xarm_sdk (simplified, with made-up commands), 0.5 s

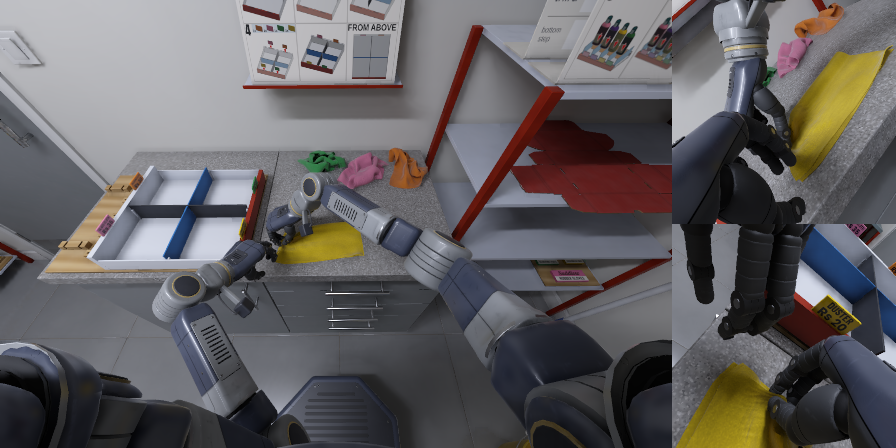R 521 153 23, -1 0 -100, 0 100 0, 0, tips 20 46 121, 23 60 126, 5 49 122, -10 42 59, -22 40 53. L 420 184 57, 28 -13 -95, -85 42 -31, 30, tips 14 -25 125, 24 -69 125, 6 -69 126, -10 -40 66, -22 -39 60. Base. Head 0 52. Camera 109 0 636, 61 0 -79, 0 -100 0
right.set_servo_cartesian([521.3, 153.3, 22.8, 179.7, -0.3, 179.8])
right.set_gripper_position(0)
right.move_thumb(20.3, 46.4, 121.2)
right.move_index(23.2, 60.1, 126.2)
right.move_middle(5.1, 49.2, 121.8)
right.move_ring(-10.3, 41.6, 58.8)
right.move_little(-21.5, 40.5, 53.1)
left.set_servo_cartesian([420.4, 183.9, 56.8, -162.0, 0.1, -116.0])
left.set_gripper_position(261)
left.move_thumb(14.4, -24.7, 124.5)
left.move_index(24.0, -69.1, 125.4)
left.move_middle(6.1, -69.4, 125.6)
left.move_ring(-9.6, -40.4, 65.9)
left.move_little(-21.6, -39.0, 59.6)
base.move(0.0, 0.0, 0.0)
head.move(0.0, 52.0)

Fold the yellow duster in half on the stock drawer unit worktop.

right.set_servo_cartesian([530.3, 148.1, 44.1, 179.7, -0.3, 179.8])
right.set_gripper_position(271)
right.move_thumb(14.6, 23.4, 124.7)
right.move_index(23.9, 69.8, 125.2)
right.move_middle(6.9, 70.1, 125.5)
right.move_ring(-9.9, 40.3, 66.1)
right.move_little(-21.3, 39.5, 58.6)
left.set_servo_cartesian([420.4, 184.0, 56.8, -162.0, 0.1, -116.0])
left.set_gripper_position(263)
left.move_thumb(14.6, -25.2, 124.6)
left.move_index(23.9, -69.2, 125.4)
left.move_middle(6.1, -69.4, 125.5)
left.move_ring(-9.7, -40.7, 66.1)
left.move_little(-21.4, -39.1, 58.8)
base.move(0.1, 0.0, 0.0)
